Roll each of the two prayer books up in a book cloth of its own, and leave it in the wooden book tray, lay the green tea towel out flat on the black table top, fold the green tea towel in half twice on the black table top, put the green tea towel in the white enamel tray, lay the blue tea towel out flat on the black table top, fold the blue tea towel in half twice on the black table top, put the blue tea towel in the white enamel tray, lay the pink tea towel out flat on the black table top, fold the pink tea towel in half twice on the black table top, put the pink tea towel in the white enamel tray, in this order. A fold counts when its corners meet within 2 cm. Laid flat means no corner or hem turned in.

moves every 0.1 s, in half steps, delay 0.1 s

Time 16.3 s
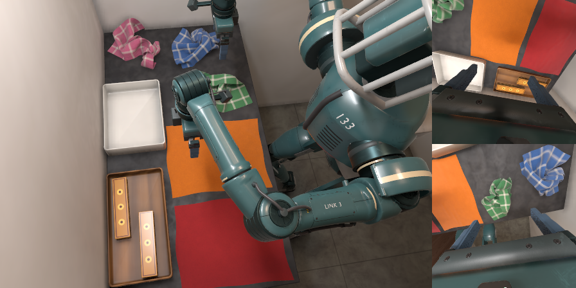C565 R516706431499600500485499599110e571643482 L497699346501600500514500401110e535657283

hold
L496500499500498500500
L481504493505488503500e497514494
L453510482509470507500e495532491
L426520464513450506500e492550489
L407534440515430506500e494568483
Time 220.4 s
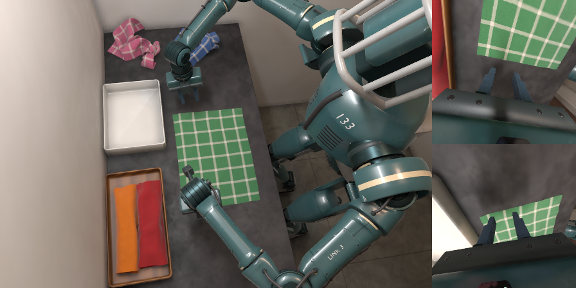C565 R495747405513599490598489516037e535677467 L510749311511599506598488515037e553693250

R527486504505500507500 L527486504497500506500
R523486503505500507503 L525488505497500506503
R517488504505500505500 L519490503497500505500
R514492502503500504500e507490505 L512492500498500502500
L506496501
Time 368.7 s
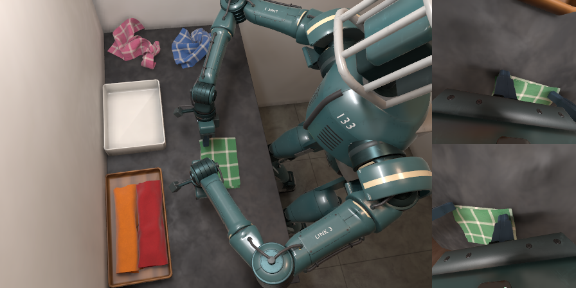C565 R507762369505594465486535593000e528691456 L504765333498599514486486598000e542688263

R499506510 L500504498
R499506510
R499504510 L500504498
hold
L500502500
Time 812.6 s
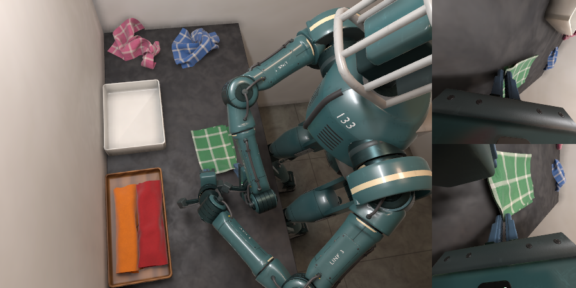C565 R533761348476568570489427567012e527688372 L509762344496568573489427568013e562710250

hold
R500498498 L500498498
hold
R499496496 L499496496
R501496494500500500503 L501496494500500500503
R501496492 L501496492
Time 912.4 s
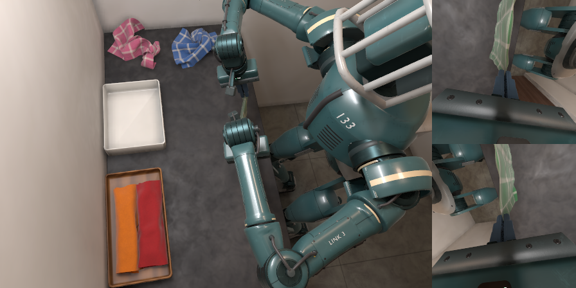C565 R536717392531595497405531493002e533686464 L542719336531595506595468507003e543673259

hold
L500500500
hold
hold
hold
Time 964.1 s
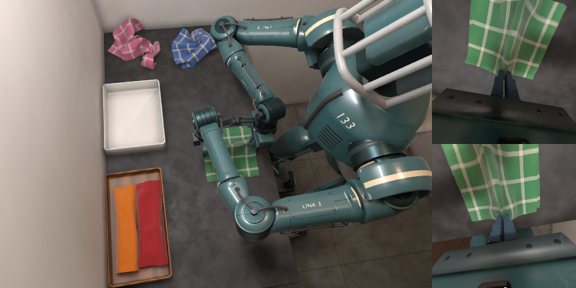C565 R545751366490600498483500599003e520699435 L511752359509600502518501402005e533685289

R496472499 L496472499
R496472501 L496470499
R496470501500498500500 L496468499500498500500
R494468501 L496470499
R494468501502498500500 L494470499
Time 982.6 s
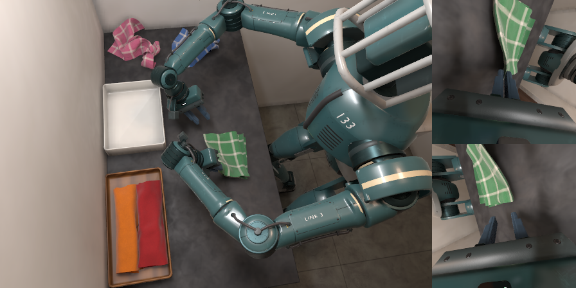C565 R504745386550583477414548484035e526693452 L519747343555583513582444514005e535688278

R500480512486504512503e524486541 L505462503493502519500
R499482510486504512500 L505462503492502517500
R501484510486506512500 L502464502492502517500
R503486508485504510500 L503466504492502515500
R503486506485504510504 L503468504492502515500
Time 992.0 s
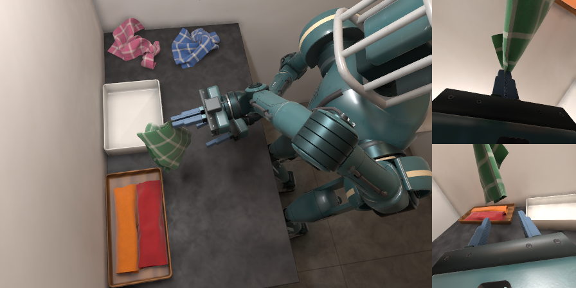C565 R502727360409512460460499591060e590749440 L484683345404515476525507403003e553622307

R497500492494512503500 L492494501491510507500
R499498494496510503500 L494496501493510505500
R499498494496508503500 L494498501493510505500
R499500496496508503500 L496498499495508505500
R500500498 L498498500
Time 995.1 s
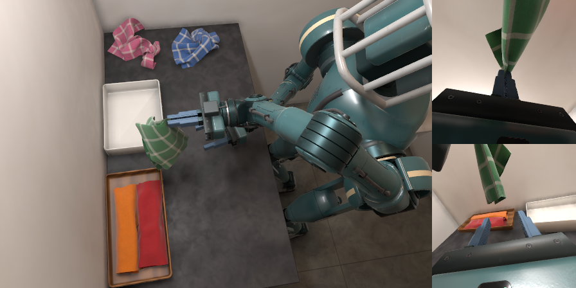C565 R501725358408504462462504592060e592750436 L482682345401508485515500401003e553621306

R494490499495486507500e479490535 L498500500500500498500
R494492499497484506500
R494490499497484506500 L500498500502500498500
R494490499495484507500 L500498498501500496500
R494490499495486507500
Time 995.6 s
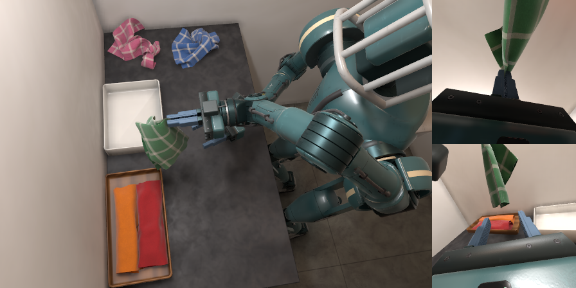C565 R499722358414497449449504586060e586747445 L482681345402510485515500401003e554621305

R494490499495486507500 L500500500
R494490499495486507500 L500500502500502498500
R494490501497486506500
R496492501497486505500 L500500500500500498500
R496494501497488505500
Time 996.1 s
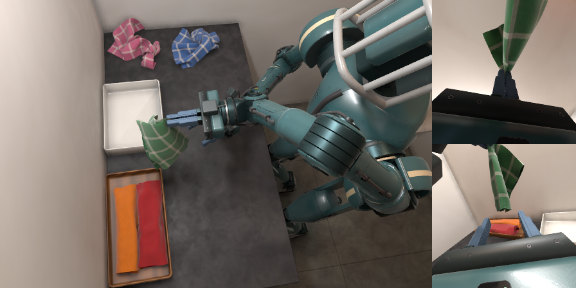C565 R497719357423489437437505577060e582743451 L482682345402513485515500401003e554620304

R496496499497490505500 L500500500500500498500
R498496498499492504500
R500498500498494502500
hold
R500500500500500500500
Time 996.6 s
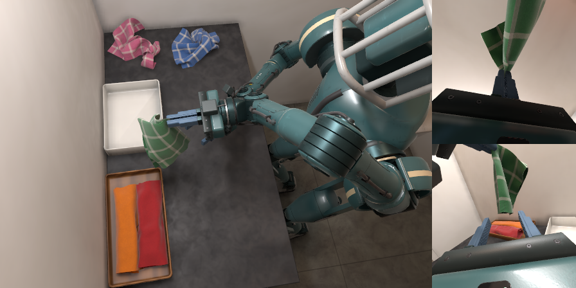C565 R496718357427486433432504573060e581742452 L482682345402514485515500401003e554620304

hold
hold
hold
hold
hold
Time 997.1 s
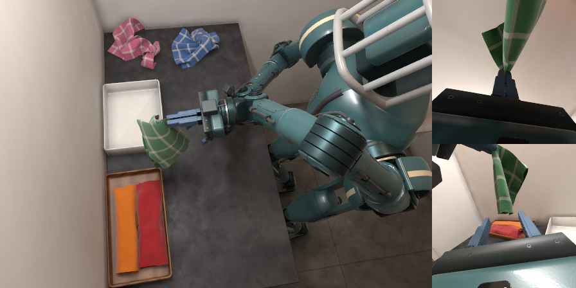C565 R496718357427486433432504573060e581742452 L482682345402514485515500401003e554620304

hold
R495500497
R491498491
R486496486
R484494484
R482494484
R479496483
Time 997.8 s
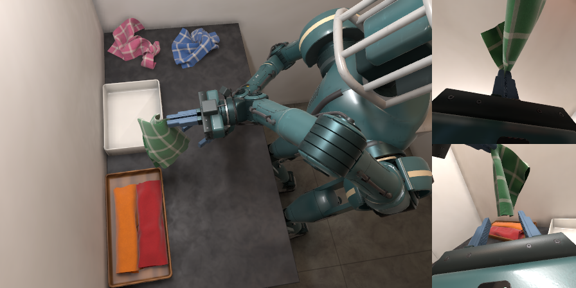C565 R493717354427486433432504573060e575743450 L482682345402514485515500401003e554620304

R479496483
R479494483
R482494484
R484496486
R488496487
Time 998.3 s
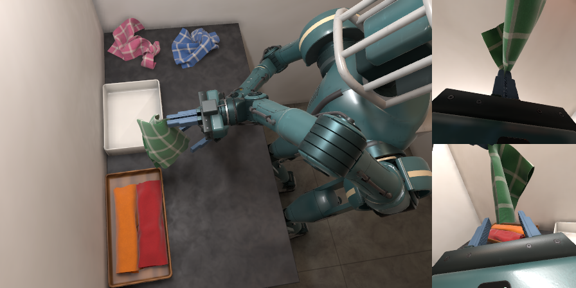C565 R487716349427486433432504573060e569743446 L482682345402514485515500401003e554620304

R491498491
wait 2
R500500500
hold
R500500500500500500490
hold
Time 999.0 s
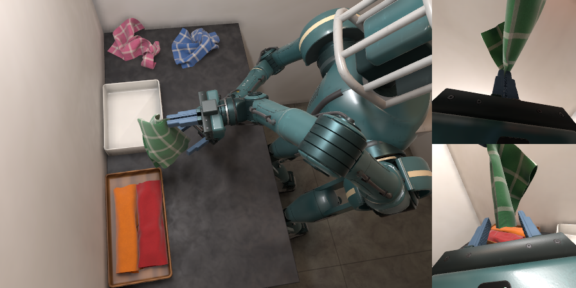C565 R486715348427486433432504573060e567743445 L482682345402514485515500401003e554620304

hold
hold
R500500500500500500490
hold
hold
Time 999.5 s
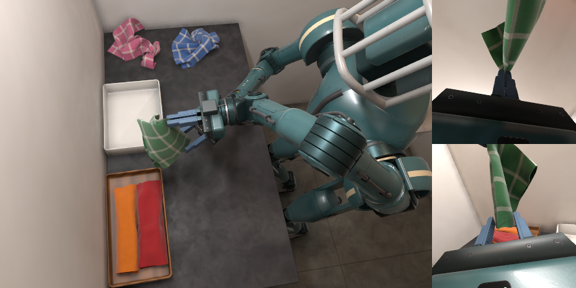C565 R486715348427486433432504573040e567743445 L482682345402514485515500401003e554620304

hold
R500500500500500500490
hold
hold
hold
R500500500500500500492
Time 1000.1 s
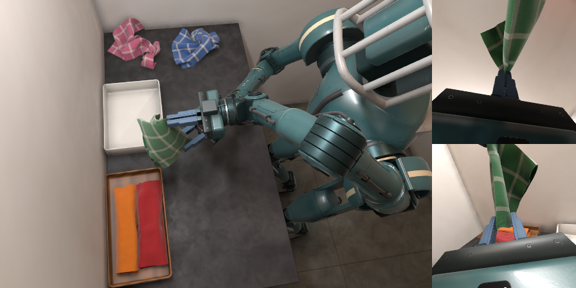C565 R486715348427486433432504573030e567743445 L482682345402514485515500401003e554620304

hold
hold
hold
R500500500500500500493
hold
hold
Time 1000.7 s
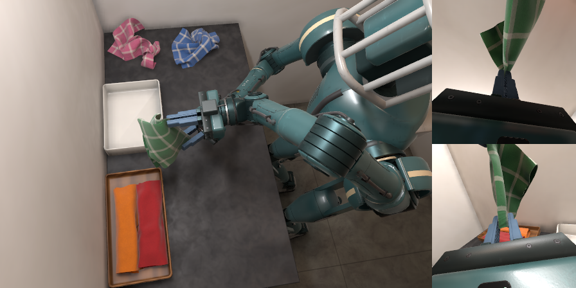C565 R486715348427486433432504573015e567743445 L482682345402514485515500401003e554620304

hold
R500500500500500500496
hold
hold
hold
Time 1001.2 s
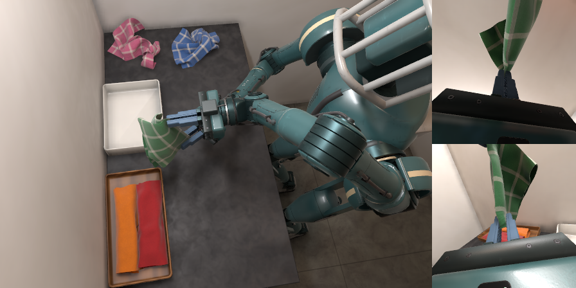C565 R486715348427486433432504573011e567743445 L482682345402514485515500401003e554620304

hold
hold
hold
hold
R495498497
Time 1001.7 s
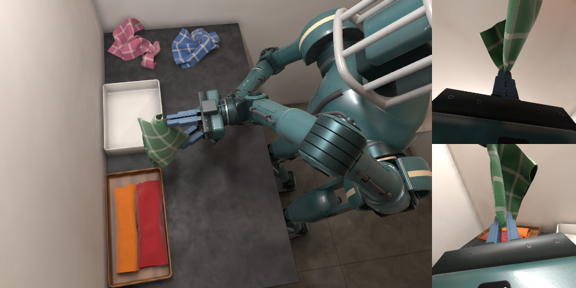C565 R486715348427486433432504573011e567743445 L482682345402514485515500401003e554620304

R493498495
R493498493
R493500493
R491500493
R493498493
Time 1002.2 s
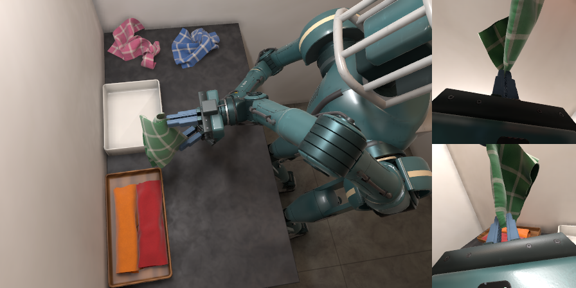C565 R484715346427486433432504573011e565743443 L482682345402514485515500401003e554620304

hold
hold
R500500500500500500494
R500500500500500500494
R500500500500500500495
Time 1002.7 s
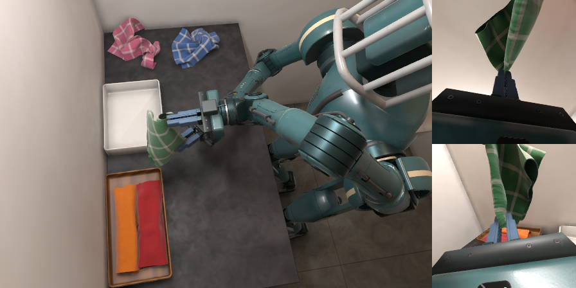C565 R484715346427486433432504573009e564743442 L482682345402514485515500401003e554620304

R500500500500500500495
R500500500500500500495
R500500500500500500495
hold
hold
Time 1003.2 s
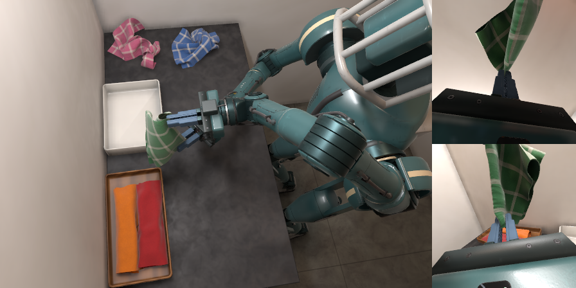C565 R484715346427486433432505573006e564743442 L482682345402514485515500401003e554620304

hold
hold
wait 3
R502502502504500497500 L502502498504498497500
R505502503506498497500 L502502498507496493500
R507502505507498495500 L502504498507494493500
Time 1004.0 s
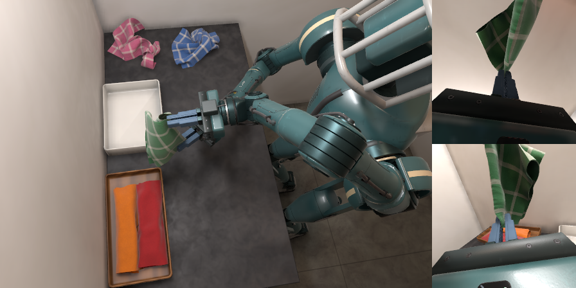C565 R484715346427489432431504573006e563741444 L482682345403517484517502401003e554620303

R509504507507498495500 L501504496507492493500
R509506507507498493500 L502506498507492491500
R511506507507498493500 L501506496509492491500
R511504507509496493500 L501508496509492491500
R509504509511496492500 L503508495511492490500
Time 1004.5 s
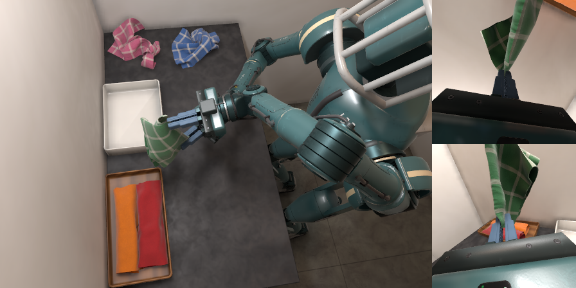C565 R487716348429498430430503571006e559735451 L483684344406525478524508403003e554621302

R509506509511496492500 L504508497511492488500
R513506508511496492500 L503508495511492488500
R514506510511496490500e479464527 L501508494511490488500
R514504510511496490500e479462527 L501508494510490486500
R512504511511496490500e481464523 L503510495512490486500
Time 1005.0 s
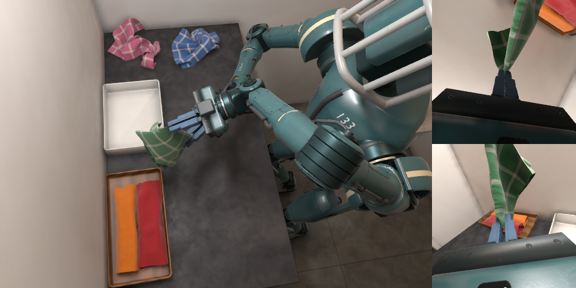C565 R490718350431511428428501569006e553726459 L483686343411538474534514407003e553622299

R514504510513496490500e481466521 L505512495512490486500
R514506510515496490500e481464521 L505512495512490486500
R516504512513496490500e483462521 L505512495512488484500
R514504512513496490500 L505512495514488484500
R516504512515496490500 L505514495514488484500
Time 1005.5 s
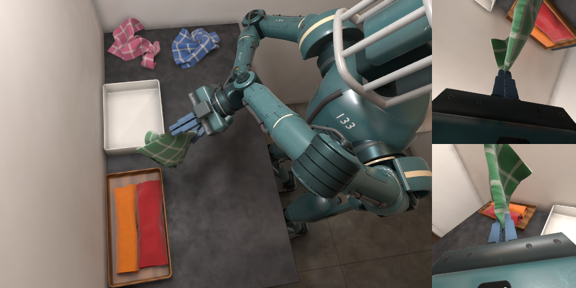C565 R494719354436527428425500566006e549717465 L485689342422555470547520414003e551623296

R516504512515496490500 L505514495514488482500
R516504514514494488500 L505514495514488482500
R516502514514494488500 L507516495514488482500
R516502512516496488500 L507516495513490480500
R516502514516496488500 L507516495513490480500
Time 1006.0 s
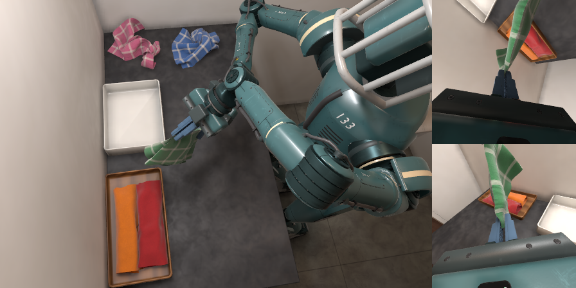C565 R499720357442542430422499563006e545707468 L487693341434570471558521421003e549627292

R518500514516494488500 L507516495513488480500
R518502514516494488500 L510518497513488480500
R516502514516494488500 L510518497515488478500
R516500514516494488500 L510520497515488478500
R518500514516494486500 L512520498515488478500
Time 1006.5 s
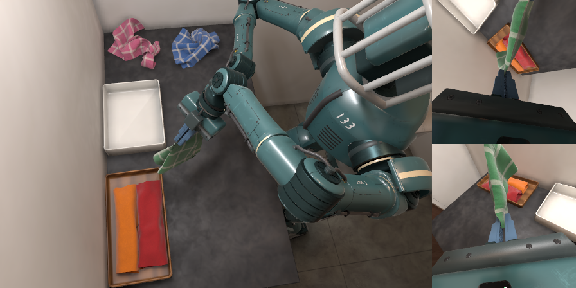C565 R503720361452559435419498559006e542700469 L489698340453585475570519431003e546631288

R518500514516496486500 L512520498515490478500e492514487
R518498514516496488500 L512518496515490478500
R518498512518494487500 L514520498515490476500
R516498512518494485500 L514520500515490476500
R516498514518494485500 L514520498515490476500
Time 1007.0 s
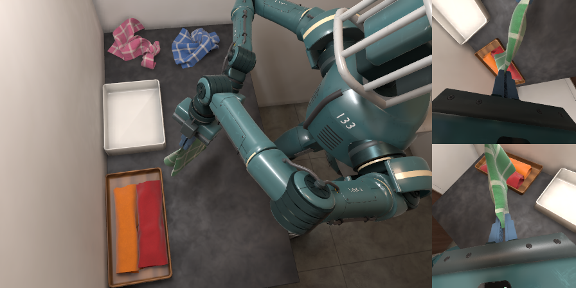C565 R509720365465576445416500554006e538694468 L493704340477596485581510442003e544636284

R516498514516494488500 L514520498515490476500
R516496514516494488500 L514522500515490476500
R516496514518494485500 L516522502515490476500
R516496512518494485500 L516522502517492475500
R516496512516494488500 L516520502515492476500
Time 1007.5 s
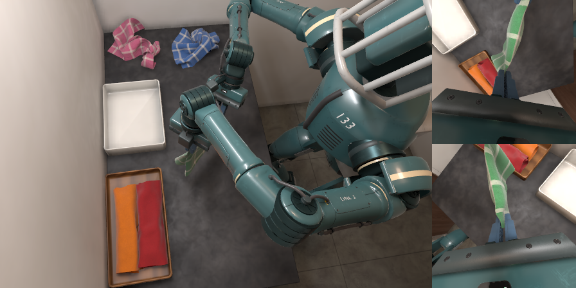C565 R513719368478587456413503549006e534690465 L498709340500600499587499450003e541644280

R516500510511492490500 L520514501508490483500
R515504508503490494500 L524510501503488492500
R515506508499488496500 L528508500499486496500
R515506508497486494500 L530508500499486494500
R517508510497484494500 L531508502499484494500
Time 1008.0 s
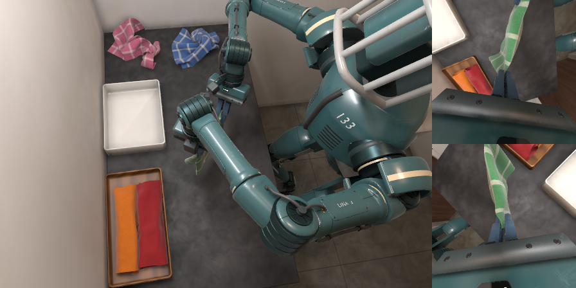C565 R518720371488589457408507539006e535689466 L505712340509600502592493461003e541646277

R519508509499484494500 L534510501499484494500
R521508509499484494500 L537508503499484494500e507490493
R519508509499482494500 L539508503499482494500
R522508511497482494500 L539510503499482492500
R521508509497482494500 L539510503499482492500
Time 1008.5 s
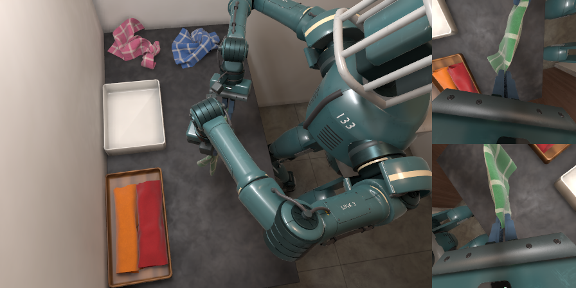C565 R523722373499589455404512525006e539690469 L514714341514599502596488475003e542645275

R521508509499482494500 L539508505499482494500
R521510509499482492500 L541508504499482494500
R521508509499484492500 L541508504501482494500
R521508507499484494500 L539508505501484494500
R521508507499484496500 L537508505499484494500
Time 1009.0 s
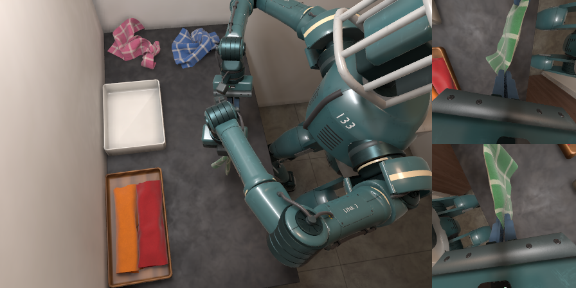C565 R528724376512588454402518509005e541691471 L525717342519598505598482491003e544644272

R519508507499484494500 L535508505499486494500
R517506508499486494500 L531506506499486494500e504490499
R517506506499488496500 L529506504499486494500
R515506506499488496500 L527506504499488496500
R513506504499490496500 L523504505500490498500
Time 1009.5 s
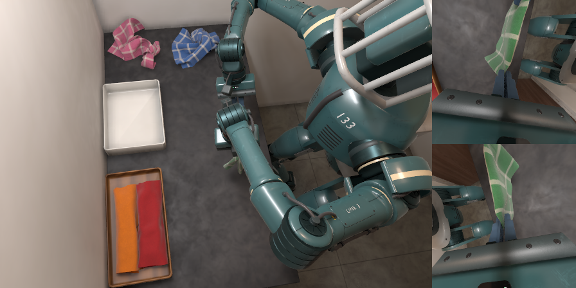C565 R533726378522587456403522496005e542692472 L533719343523597507597477504003e545643272

R508504503497492496500 L517502504500494498500
R508504503498494498500 L512502502500494498500
L508502501500496498500
hold
L500500500
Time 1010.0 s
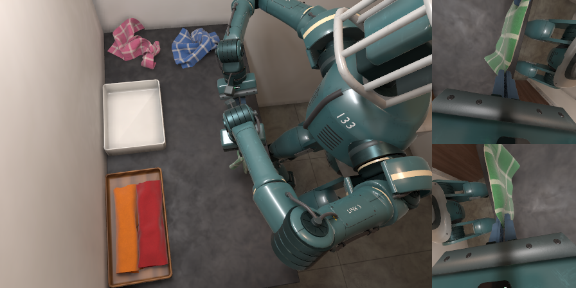C565 R535727378525586456403524492005e543692473 L536719344524597507597476508003e545642271

hold
hold
hold
hold
hold
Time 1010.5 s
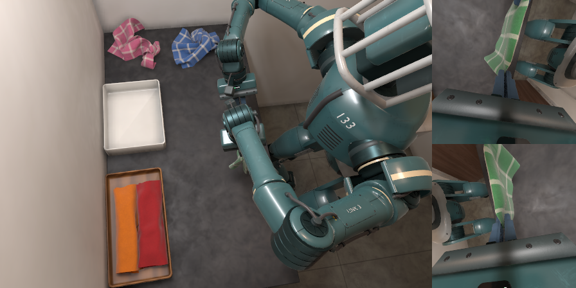C565 R535727378525586456403524492005e543692473 L536719344524597507597476508003e545642271

hold
R510500501501498496500 L510502503501500496500
R523502503503498492500 L523504503501500494500
R535504505503498490500 L533506504501498492500
R542504508501498490500 L539506505501498490500
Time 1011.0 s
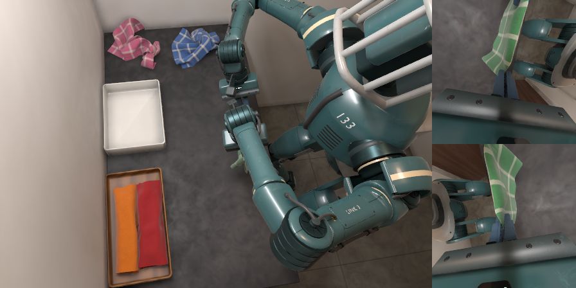C565 R539727379529586458405528491005e543693473 L541720344528596508596472508003e544643271

R545504508500498488500 L545506506502498488500
R549504507500498486500 L549506505502498486500
R554504509502496486500 L551508505502496486500
R554506511502496486500 L553508507502496486500e498506502
R552506509502496484500e512498513 L553508507502498484500
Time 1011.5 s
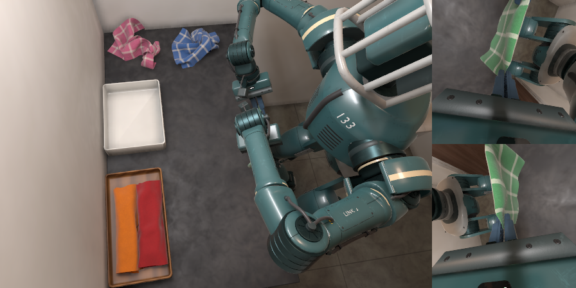C565 R554729381542581460410541489005e547693476 L555722346540591511591459510003e544646270

R552506509502498484500 L549510505502498484500
R545506508502498484500 L543510506502496484500
R541508506502496484500 L539510505502496484500
R531508506502496484500 L533510504502498486500
R525508505502496486500 L525512503500498486500
